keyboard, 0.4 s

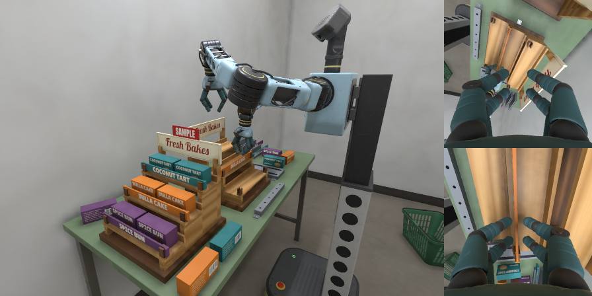R 101 361 1060, -7 100 4, -83 -8 55, 16, tips 19 -16 131, 19 16 131, -19 16 131, -19 -16 131. L -30 125 939, 5 97 24, -98 0 19, 28, tips 19 22 131, 19 -22 131, -19 -22 131, -19 22 131. Base. Camera 532, 0 31 95, 100 0 0

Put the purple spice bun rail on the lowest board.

R> d45 r1 w89 j1 L> x1
